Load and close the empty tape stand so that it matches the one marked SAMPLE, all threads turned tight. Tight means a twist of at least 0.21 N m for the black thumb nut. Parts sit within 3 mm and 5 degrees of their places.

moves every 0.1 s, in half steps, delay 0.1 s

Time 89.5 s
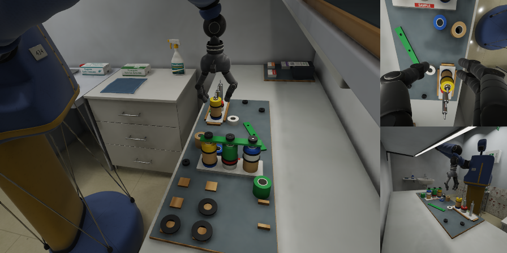C534 R515600443501600501403501525064t500456677i515542678m485542678e477479348

R482494390e462502403
R481494392e458504405
R480494391e454506405
R482492390e450508406
R480492391e446510408
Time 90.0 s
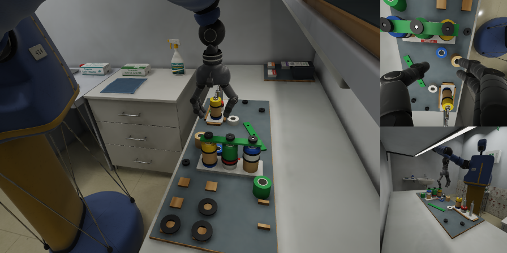C534 R511599413501600501403501525064t500456677i515542678m485542678e465479321

R480494391e444512411
R480492391e440514413
R481494392e436516414
R480494391e436524419
R480498391e433524422
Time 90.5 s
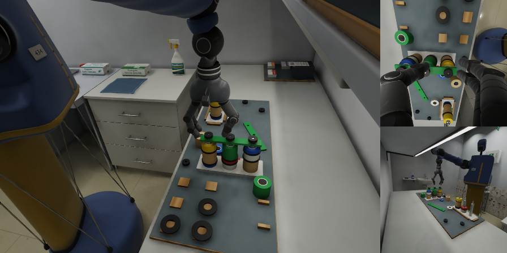C534 R506599386501600501403501525064t500456677i515542678m485542678e451482301

R481508392
R481524397
R484546409
R486568423498500501500e465546461
R489588450e487542480
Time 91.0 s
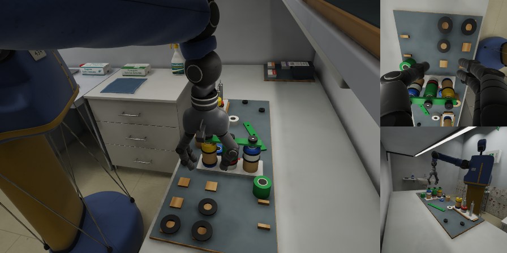C534 R502606358500600501403500525064t500456677i515542678m485542678e434491282

R493598475e503542492
R496592491e514538503
R496578500
R496560502e512540501
R496542502e501544493
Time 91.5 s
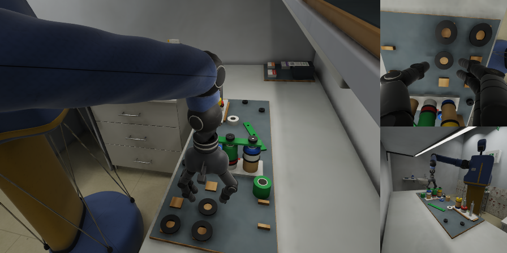C534 R501630353500600500403500525064t500456677i515542678m485542678e434501280

R496522502
hold
hold
hold
hold
hold
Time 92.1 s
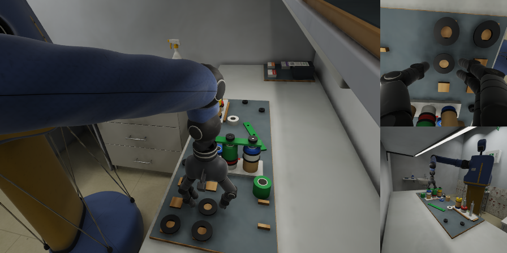C534 R501635353500600500403500526064t500456677i515542678m485542678e435506280

R499512503
R500524504e507526501
R500526504e507532501
R499518503e501528497
R497508503
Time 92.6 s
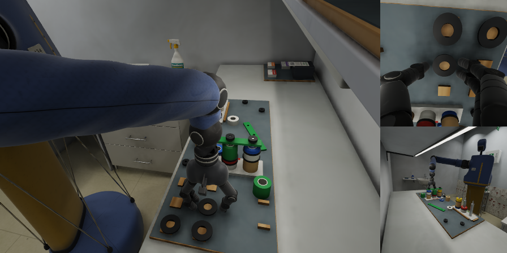C534 R502640353500600500403500525064t500456677i515542678m485542678e436511280

hold
R496500502
hold
Rt500504500i500496500m500496500
Rt500505500i500495500m500495500
hold
Rt500505500i500495500m500495500
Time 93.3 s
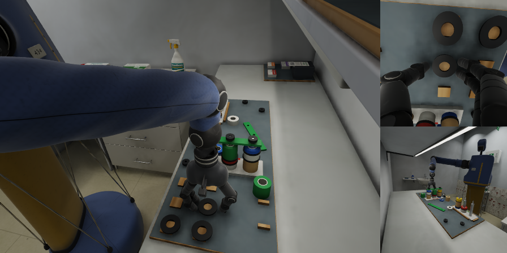C534 R502640353500600500403500525060t500458677i515540678m485540678e436511280

Rt500505500i500495500m500495500
Rt500505500i500495500m500495500
Rt500506500i500495500m500495500
Ri500494500m500495500
Rt500501500m500501500
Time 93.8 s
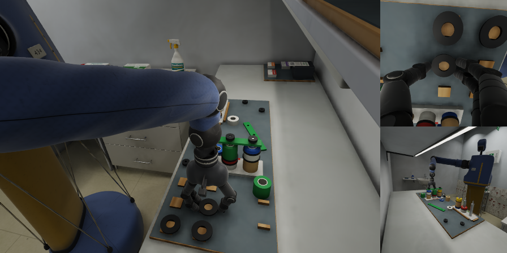C534 R502640353501600500403501526051t500461677i515535679m485534678e436511280

Rt500504499i500498499m500498499
Rt500508498i500495499m500495499
Rt500512497i500493498m500492498
R496496502i500492498
R496478502
R498452501
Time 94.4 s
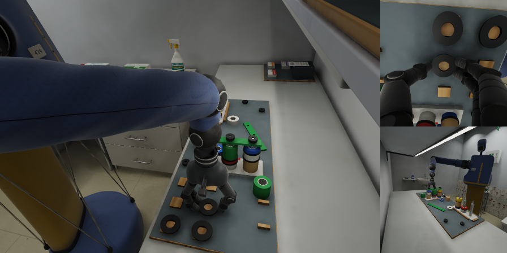C534 R501640353500600500403500526049t500463676i515535678m485533678e436512280

R498422501
R500402504
R500392515e495462502
R504392529e505456511
R506404554e525458526
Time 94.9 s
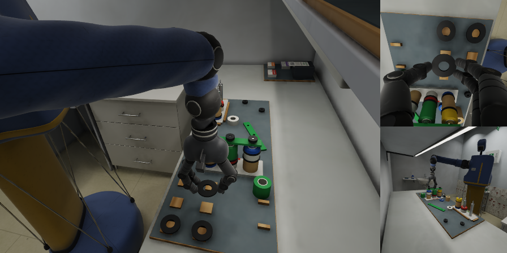C534 R502618355501600500403501525049t500463676i515535678m485533678e432505278

R510420577e543454542
R513442595e558438562
R515460605e564442570
R515476609e564458572
R514486612
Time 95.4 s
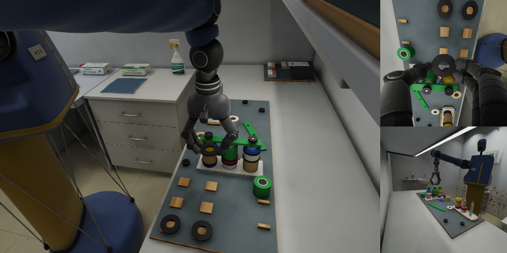C534 R505601377500600500403501526049t500463676i515535678m485533678e444490291

R514492612
R514492612e563490579
R513492614e560490583
R512494613e555488585
R514494612e549474592
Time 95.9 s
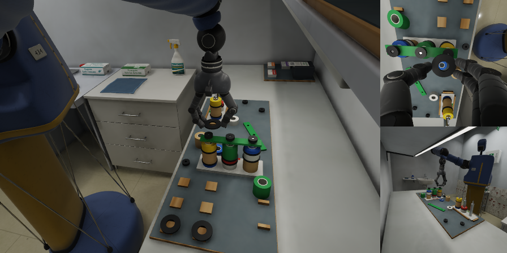C534 R510600410500600499403500525049t500463676i515535678m485533678e465484318

R514492612e543464599
R515490614e541474598
R514492612e539490594
R513494610e538500592
R513494610e535504594
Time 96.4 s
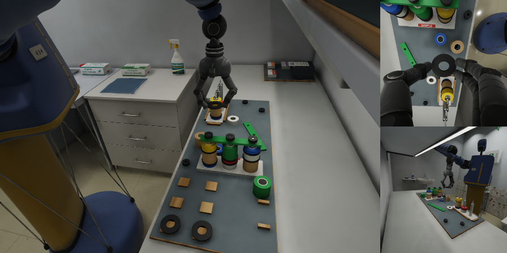C534 R514599437500600499403500525049t500463676i515535678m485533678e474477341

R514494612e531506596
R514494612e527508597
R514494612e524508599
R512494613e520510600
R511498611e517512599
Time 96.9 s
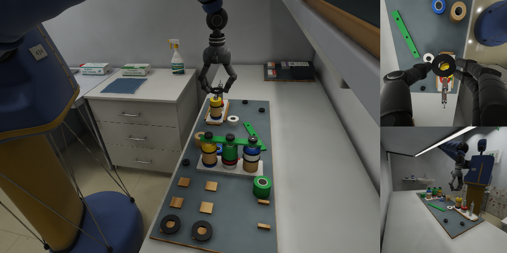C534 R519598467499600500403500525049t500463676i515535678m485533678e482477369

R512502608e513514599
R513508595
R509514579
R504522553
R501524532
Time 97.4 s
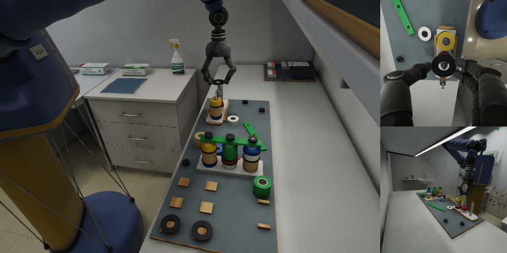C534 R523601493499600499403499525049t500463676i515535678m485533678e486482397

R500516515
R498504505
hold
hold
R497520503
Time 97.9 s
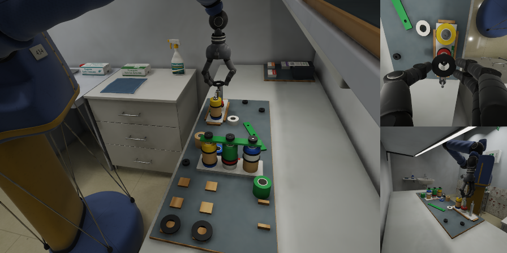C534 R523604494500600500403500525049t500463676i515535678m485533678e486484398

R495540504
R497546503
R498540501501500497500
R496548502e508532508
R498554501e507534512
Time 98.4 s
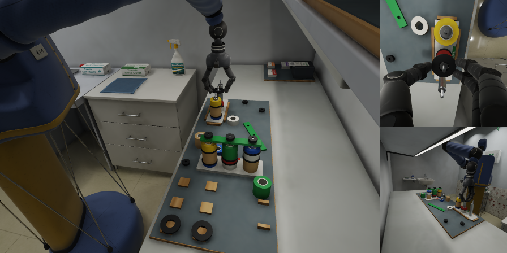C534 R523614495500600500403500525049t500463676i515535678m485533678e488490399

R496552502500500500500
R496546502
R498536501
R498526501
hold
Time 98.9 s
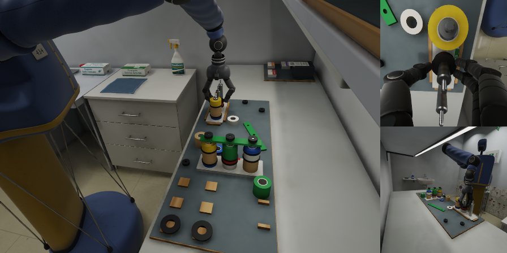C534 R523628495500600500403500526049t500463676i515535678m485533678e490498401

R496500502
hold
hold
Rt500508499i500494499m500494499
Rt500503500i500498500m500498500
Rt500499500i500501500m500501500
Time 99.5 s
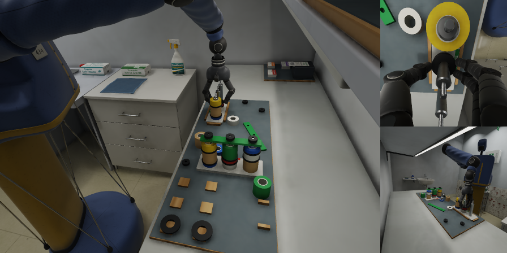C534 R523628495500600500403500526050t500462677i515535678m485534678e490499401

Rt500498500i500502500m500502500
Rt500497500i500503500m500503500
hold
Ri500502500m500503500
Rm500503500
Ri500501500
R498496501
R498492501
R495474493
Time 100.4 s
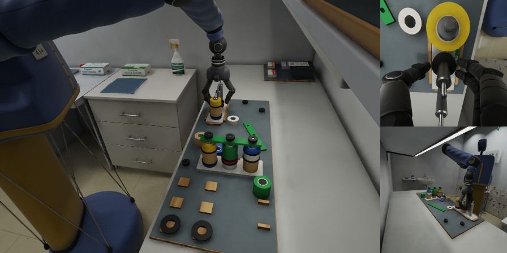C534 R523628495500600500403500526058t500459677i515539678m485539678e490498401

R490452482
R485428465
R481416447e488444444
R484412435
R487416425
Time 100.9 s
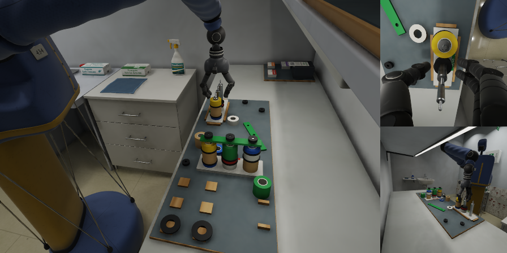C534 R521614487501600501403501525058t500459677i515539678m485539678e488489391

R492430412
R496450401
R502470394e480480409
R505484391e478488409
R506490388e477496407
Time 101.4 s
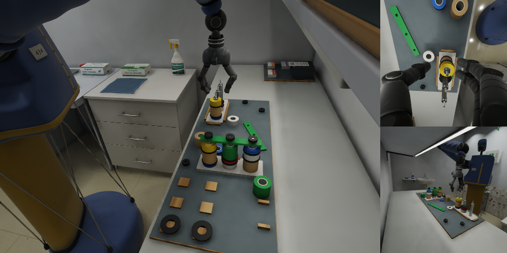C534 R519599463501600501403501525058t500459677i515539678m485539678e482478366

R505496387e475502408
R505496387e472502412
R504498389e470506413
R506496388e467508414
R506496388e464508418
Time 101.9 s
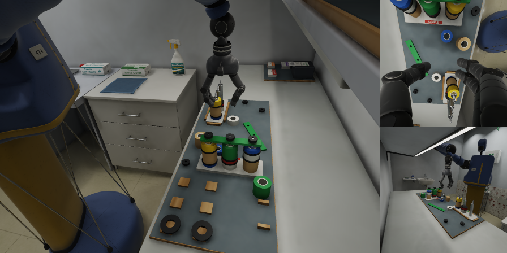C534 R521598432501600501403500525058t500459677i515539678m485539678e474477340

R506496388e462510418
R506498388e462512423
R506502390e462516427
R505510391e461518430
R504528395498500501500e466526438
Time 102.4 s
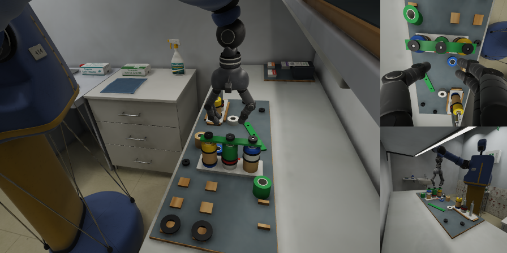C534 R523599399501600501403500525058t500459677i515539678m485539678e460480314

R505546402e472534447
R510562413e481542456
R516572421e487544464
R531572432e502546484
R546564441
